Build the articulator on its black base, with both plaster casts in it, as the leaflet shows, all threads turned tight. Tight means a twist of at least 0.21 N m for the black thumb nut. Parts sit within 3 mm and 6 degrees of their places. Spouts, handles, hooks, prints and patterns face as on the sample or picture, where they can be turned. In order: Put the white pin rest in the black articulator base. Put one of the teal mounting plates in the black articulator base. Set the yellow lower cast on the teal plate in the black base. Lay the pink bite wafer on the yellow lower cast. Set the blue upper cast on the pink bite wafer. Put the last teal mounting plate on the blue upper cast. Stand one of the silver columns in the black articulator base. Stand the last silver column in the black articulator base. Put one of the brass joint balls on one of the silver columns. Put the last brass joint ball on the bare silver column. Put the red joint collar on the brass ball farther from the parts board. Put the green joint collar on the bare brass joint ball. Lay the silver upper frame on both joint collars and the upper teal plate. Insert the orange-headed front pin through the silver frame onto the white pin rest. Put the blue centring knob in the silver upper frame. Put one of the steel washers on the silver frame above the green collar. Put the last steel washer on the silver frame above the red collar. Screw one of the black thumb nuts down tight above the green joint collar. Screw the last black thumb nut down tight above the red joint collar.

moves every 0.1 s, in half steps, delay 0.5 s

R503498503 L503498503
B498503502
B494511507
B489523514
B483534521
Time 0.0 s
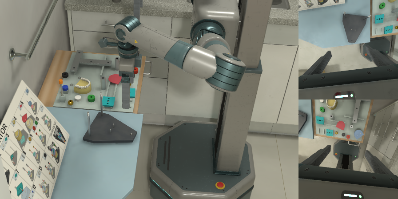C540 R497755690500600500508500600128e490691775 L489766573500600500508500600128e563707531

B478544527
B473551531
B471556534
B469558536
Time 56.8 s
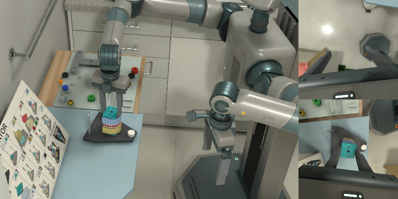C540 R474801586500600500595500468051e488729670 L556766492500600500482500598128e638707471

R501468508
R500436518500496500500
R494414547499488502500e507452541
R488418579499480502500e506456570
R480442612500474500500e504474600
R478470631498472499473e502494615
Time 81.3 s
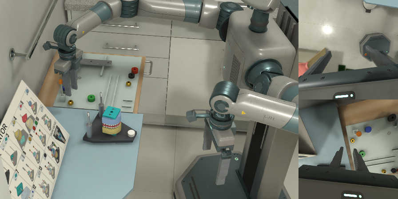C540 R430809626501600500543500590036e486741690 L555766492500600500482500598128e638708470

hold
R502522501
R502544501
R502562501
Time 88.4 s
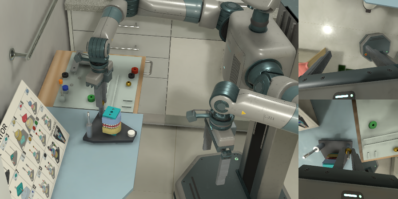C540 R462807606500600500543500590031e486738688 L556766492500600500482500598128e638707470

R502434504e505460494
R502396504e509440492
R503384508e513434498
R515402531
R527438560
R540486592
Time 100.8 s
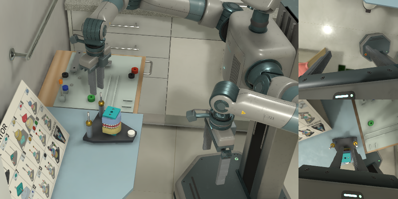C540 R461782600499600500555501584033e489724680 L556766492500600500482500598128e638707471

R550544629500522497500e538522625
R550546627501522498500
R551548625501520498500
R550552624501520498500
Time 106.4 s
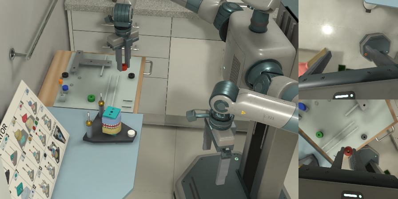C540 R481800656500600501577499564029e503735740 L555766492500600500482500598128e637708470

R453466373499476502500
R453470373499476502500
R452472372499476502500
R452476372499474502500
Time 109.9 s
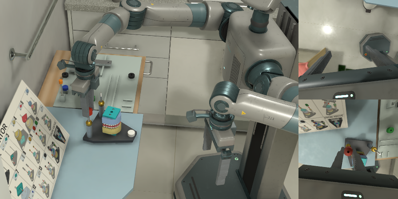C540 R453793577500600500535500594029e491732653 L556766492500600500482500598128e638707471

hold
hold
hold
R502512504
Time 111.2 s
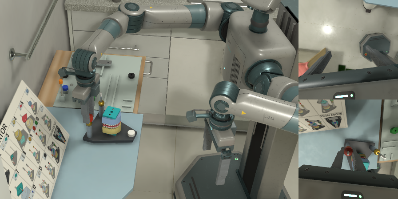C540 R453801577500600500535500594029e490736654 L555766492500600500482500598128e638707471

hold
R502464501
R502430504
R500396518
R500390540
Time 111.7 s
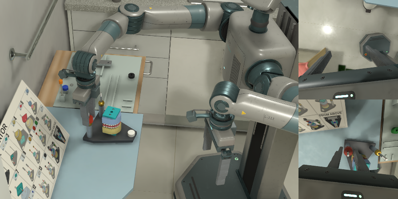C540 R453803577500600500535500594041e490737654 L556766492500600500482500598128e638707471

R498422577
R496466610
R493516628
R492544633500500500503
R494564627
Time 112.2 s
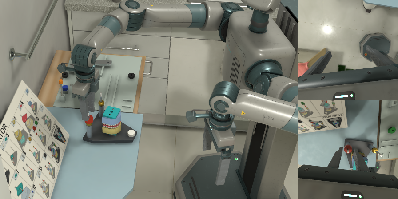C540 R453794578500600500535500594041e491732654 L555766492500600500482500598128e638707471

R495572622
R495578617e499542612
R495584617e503544605
R495588611
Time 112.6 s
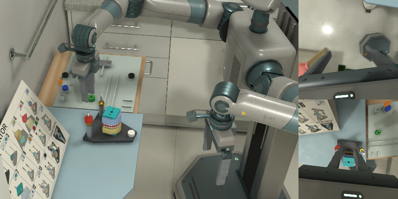C540 R452785593500600500535500594041e488727670 L556766492500600500482500598128e637707471

R496592607
R497588592
R498582577
R499564554
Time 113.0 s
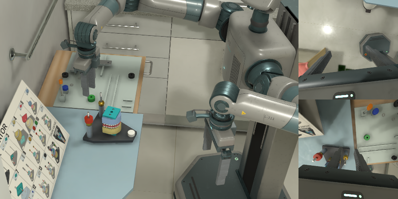C540 R450797614499600500535500594044e487734691 L556766492500600500482500598128e638708470

R500548534
R500526518
R501512508
hold
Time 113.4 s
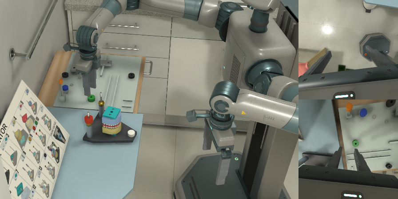C540 R449813632500600500535500594044e488742708 L556766492500600500482500598128e638708470

hold
R502498501
hold
R502506501
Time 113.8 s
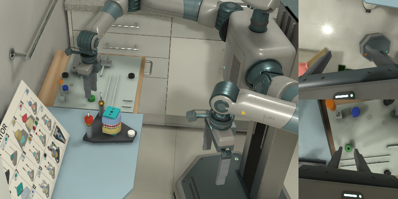C540 R449822639500600500535500594044e489747714 L556766492500600500482500598128e638708470

R502522501
R502536501
R502538501
R502528501
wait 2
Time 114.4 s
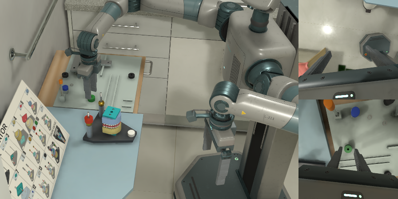C540 R449823639500600500535500594044e489748714 L556766492500600500482500598128e638708470

hold
R503498503500500500460
R502498504498500499460
R500498503498500499471
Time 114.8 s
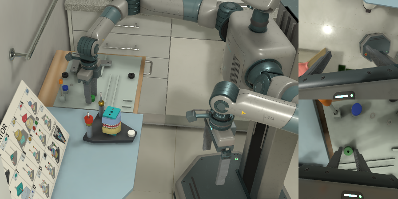C540 R449829639500600500535500594044e489751713 L555766492500600500482500598128e638708470

R500498503
hold
hold
R502478501
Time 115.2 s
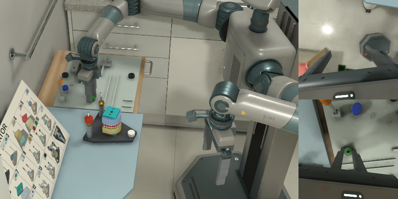C540 R449829639500600500535500594029e489751713 L556766492500600500482500598128e638708470

R503452500
R505414494
R509390487e499438486
R516376469
R522376453
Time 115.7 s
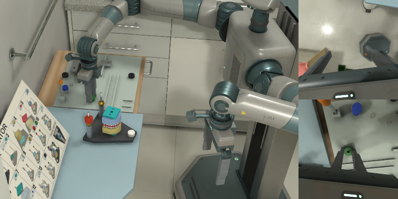C540 R449829639501600500535500594029e489752714 L556766492500600500482500598128e638708470

R529384435
R534394424
R540406410
R543418403
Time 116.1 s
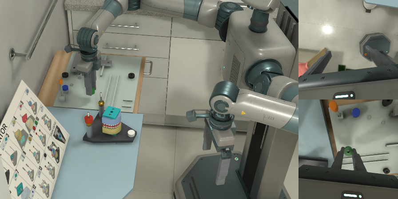C540 R449815638500600500535500594029e489746713 L556766492500600500482500598128e638708470

R543440403
R540464410
R530490434
R521508457
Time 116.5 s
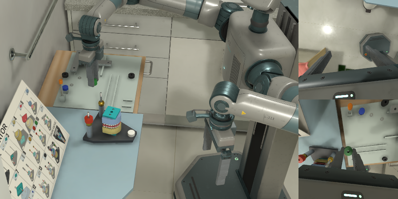C540 R454796627500600500535500594029e489734706 L556766492500600500482500598128e638708470

R511512481
hold
hold
hold
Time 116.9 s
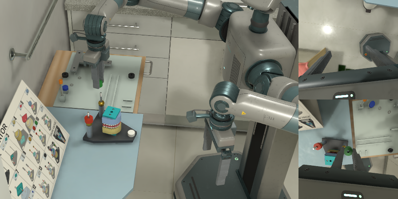C540 R461787610500600500535500594029e488728692 L556766492500600500482500598128e638708471

hold
R502502501
R502506501
R502510501
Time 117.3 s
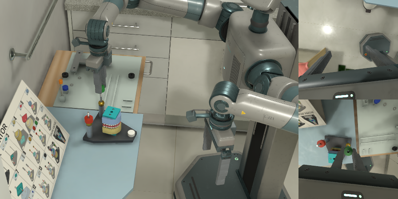C540 R462788606501600500535500594029e488728687 L555766492500600500482500598128e637708471

R503514503
R503516503
R503518503e498506499
R500518503
R500518503
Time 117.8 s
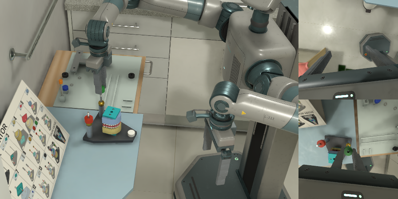C540 R462789606501600500535500594029e487729687 L556766492500600500482500598128e638708471

R502518501
R503516503
R503510503
hold
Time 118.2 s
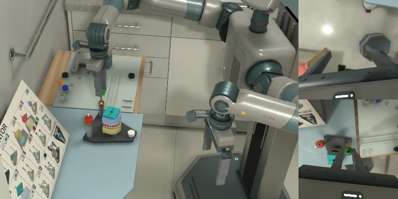C540 R463792606501600500535500594029e487730687 L556766492500600500482500598128e638708471

hold
R502500504
R502498504
hold
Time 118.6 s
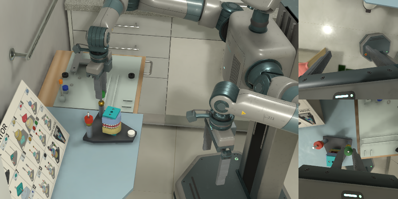C540 R462795606500600500535500594029e487731687 L556766492500600500482500598128e638708470

R502502504
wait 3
R502514501
R502528501
R502536501
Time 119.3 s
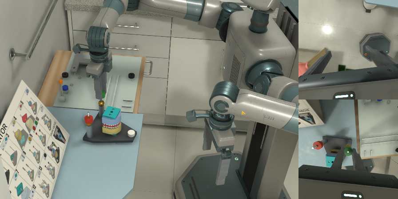C540 R462796606501600500535500594029e487731688 L555766492500600500482500598128e637708470

R502530501
hold
R503508503500500500512
hold
hold
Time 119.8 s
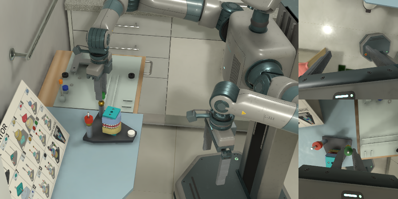C540 R462798606500600500535500594029e487733688 L556766492500600500482500598128e638708470

hold
hold
hold
R502466501
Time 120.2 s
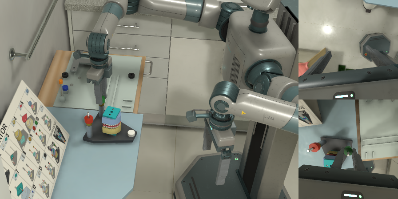C540 R462802606501600500535500594034e486735688 L556766492500600500482500598128e638708470

R500436506
R497406519
R492404540
R483432575500496500500
R474468604500492500500
R469502626500490500500e512508600
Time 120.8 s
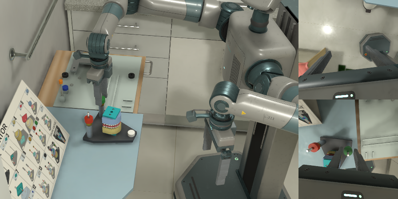C540 R463802606501600500535500594041e486735688 L556766492500600500482500598128e638708470

R466520632500490500503e515516602
R469528632500490500500
R469534629500490500500
R469538629500490500500
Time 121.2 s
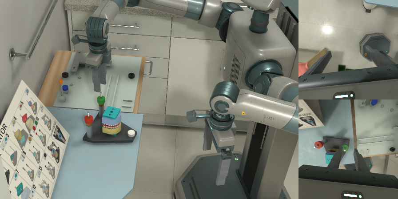C540 R461787611500600500535500594041e488727692 L556766492500600500482500598128e638708470

R469542629500490500500
R470544627502490501500
R469544626502490501500
R470548624502490501500e531526571
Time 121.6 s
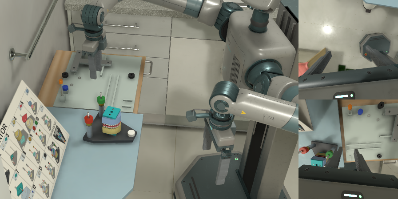C540 R455789632500600500529500596044e490729710 L555766492500600500482500598128e638708470

R469548623500490500500
R470552624500492500500
R470554622500492500500
R470556622502490501500
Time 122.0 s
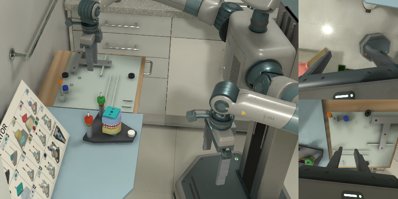C540 R450796654500600499523501597044e495735726 L556766492500600500482500598128e638708470

R472558616502490501500
R474556604502492501500
R481554587502494501500
R486544562502494501500
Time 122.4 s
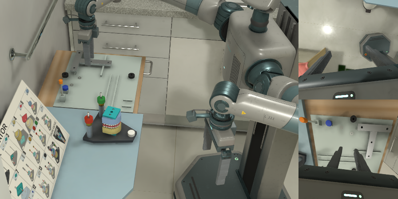C540 R444804675500600499517501599044e501740739 L556766492500600500482500598128e638708470

R493534539
R497520519
hold
hold
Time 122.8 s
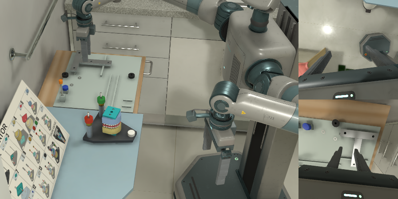C540 R439814694500600500512500599044e506746747 L556766492500600500482500598128e638708470

hold
hold
hold
R501498498
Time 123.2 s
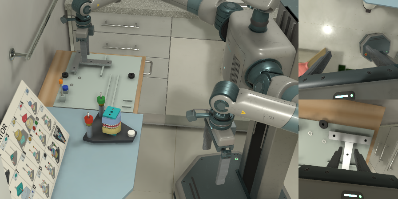C540 R437821703500600500509500600044e508749750 L555766492500600500482500598128e638708470

R500498497
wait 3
R502512501
R500524500
R500530500
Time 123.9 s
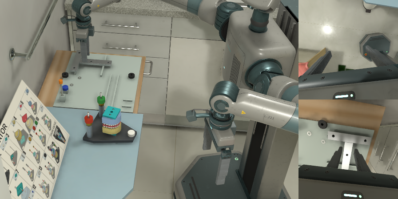C540 R437821703500600500509500600044e508750750 L555766492500600500482500598128e637708470

R500526500
R502516501
hold
hold
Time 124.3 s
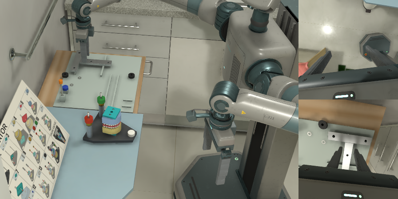C540 R437822703500600500509500600044e508750750 L556766492500600500482500598128e637708470

hold
R503498500500500500460
R503498500500500500460
R502498501500500500468
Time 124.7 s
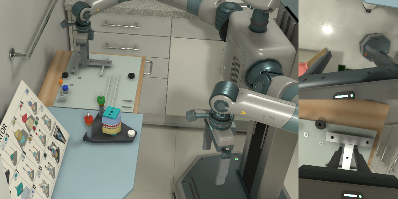C540 R437827702500600500509500600044e507752749 L555766492500600500482500598128e637708470

hold
hold
hold
R504480495e497486495 Le497498500
R506460484
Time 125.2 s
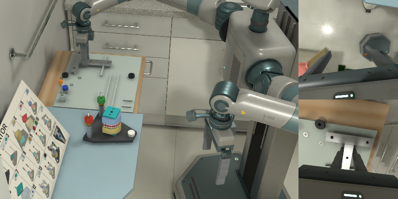C540 R437827702500600500509500600031e507752749 L555766492500600500482500598128e637708470

R512436458499502502500
R520424430500504500500
R528422406500506500500
R531426390500508500500
R533434384498508499500
R533440381498508499500e466468442
